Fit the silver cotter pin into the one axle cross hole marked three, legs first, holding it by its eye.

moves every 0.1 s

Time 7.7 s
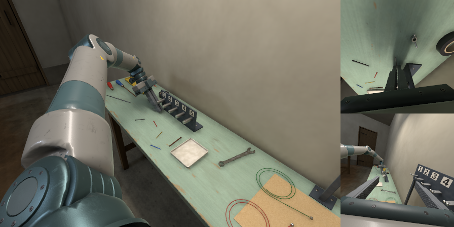C536 R602549275467511594593488535128e630613167 L489633437549582469553500585004e442543381

hold
L496496497
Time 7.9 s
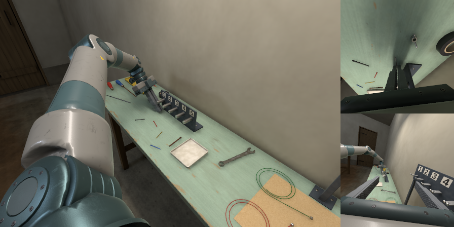C536 R602549275467511594593488535128e630613167 L489633437549582469554500584004e443543381

L491493495
L485490488
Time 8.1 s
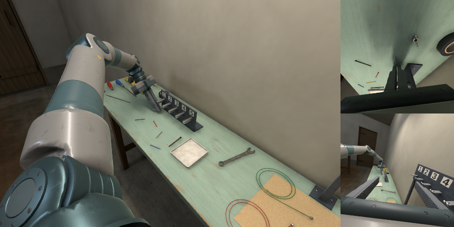C536 R602549275466511594593488535128e630613167 L487632437549582469553500585004e441542380

L480488480500501500500
L479489472501507501500
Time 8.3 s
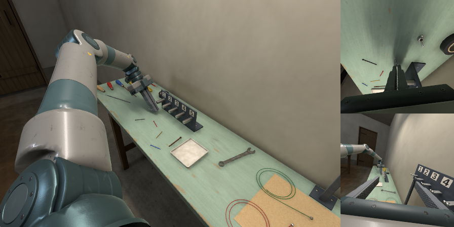C536 R602549275466511594593488535128e630613167 L483630433549582469554499584004e435539378

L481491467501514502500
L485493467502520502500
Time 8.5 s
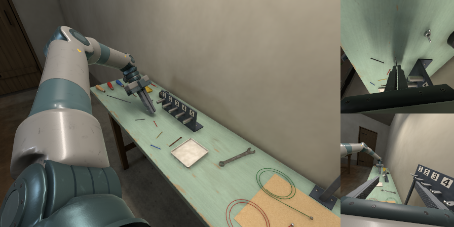C536 R602549275466511594593488535128e631613167 L480629427545583466562499579004e430537376

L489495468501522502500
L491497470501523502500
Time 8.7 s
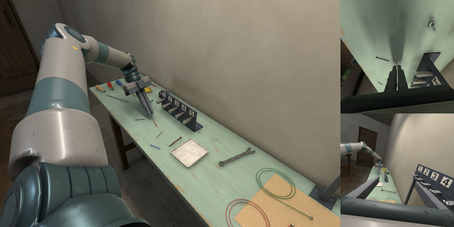C536 R602549275466511594593488535128e630613167 L478628422539584461572499569004e428535375

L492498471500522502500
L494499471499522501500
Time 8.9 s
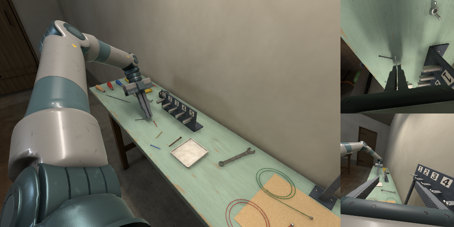C536 R602549275466511594593488535128e630613167 L476628417532584456581500558004e428533375

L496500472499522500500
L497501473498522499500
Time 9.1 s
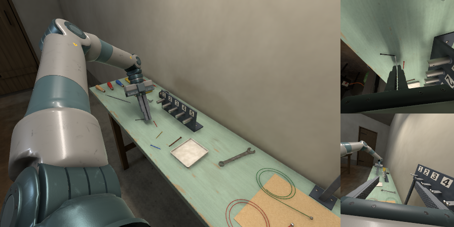C536 R602549275466511594593488535128e631613167 L476629412525584451589500546004e429532375

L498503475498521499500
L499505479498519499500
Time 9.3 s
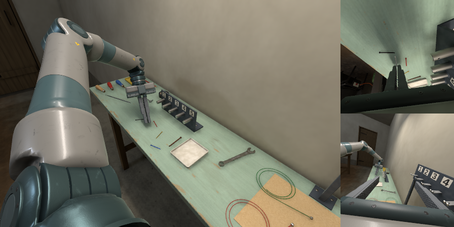C536 R602549275467511594593488535128e631613167 L475630408519583447594500534004e431532375

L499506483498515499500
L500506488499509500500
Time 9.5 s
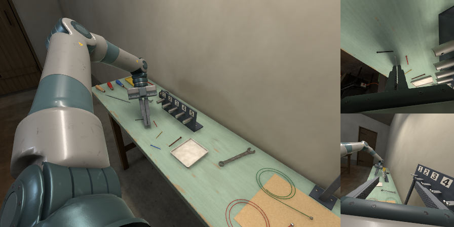C536 R602549275467511594593488535128e630613167 L475631405515582445597500525004e433532376

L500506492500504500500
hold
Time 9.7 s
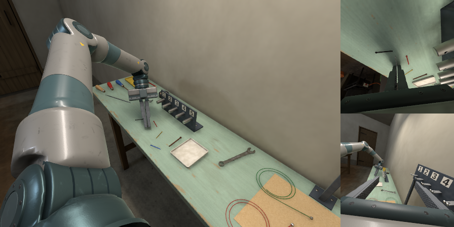C536 R602549275467511594593488535128e630613167 L475632404513582444597500523001e433532376

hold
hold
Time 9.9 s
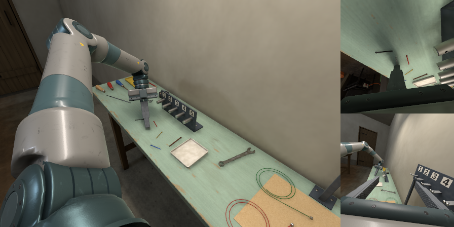C536 R602549275467511594593488535128e631613167 L475632404513582445597500523000e433532377

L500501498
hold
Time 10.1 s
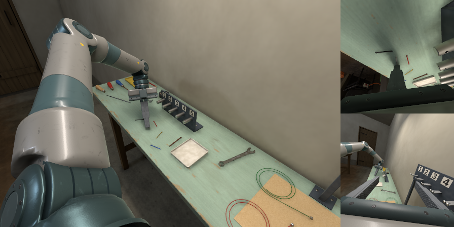C536 R602549275467511594593488535128e631613167 L475632404513582445597500523000e433532377

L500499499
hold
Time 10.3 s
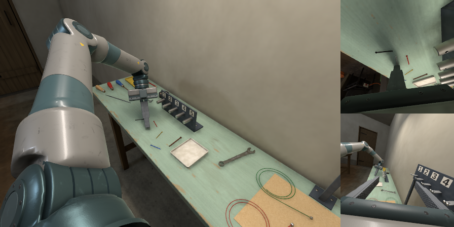C536 R602549275467511594593488535128e630613167 L475632404513582444597500523000e433532376

hold
hold
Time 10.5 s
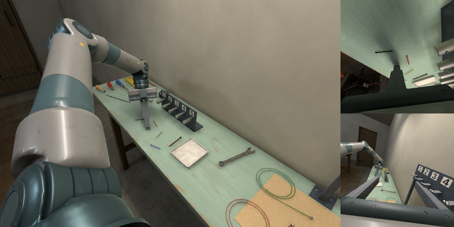C536 R602549275467511594593488535128e630613167 L475632404513582444597500523000e433532376

hold
L500495499504500501510
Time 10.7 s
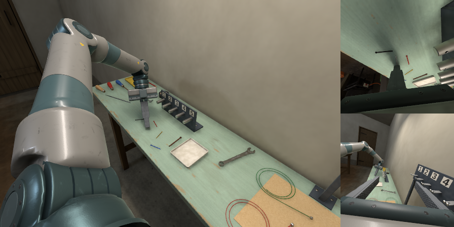C536 R602549275467511594593488535128e630613167 L475632404513582445597500523000e433532376

L500491499508500501514
L501489498514501502500e489470487
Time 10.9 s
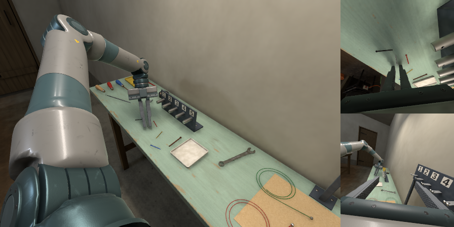C536 R602549275466511594593488535128e630613167 L475631404513585450597499523014e431530375

L500489498518501503500e497455484
L500489498521501504508e504446481
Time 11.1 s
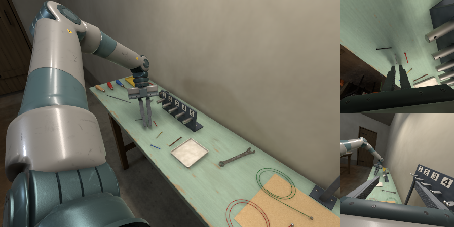C536 R602549275466511594593488535128e631613167 L476629404510591460597499522022e430523372

L499489498525501505500e508441477
L499490499531501506500
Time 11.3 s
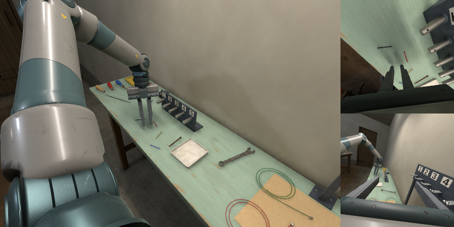C536 R602549275466511594593488535128e630613167 L476628404507597475598498521022e431512368

L498490499533501507507e527433470
L499491498531501506500e537442474
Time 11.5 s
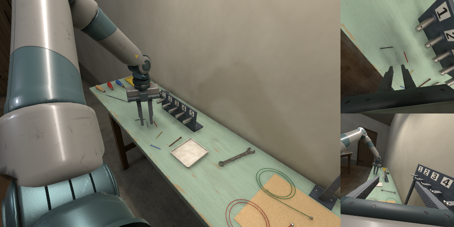C536 R602549276466511594593488535128e631613167 L475626404502600497598498521029e435499363

L500493498527501505500e553451479
L501495499524501504507e570459484
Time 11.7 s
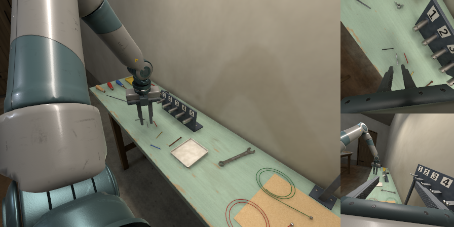C536 R602549276466511594593488535128e631613167 L475625404499599513598498520036e443490358

L501496499518501504500e568471489
L503497497511501502500e554484493
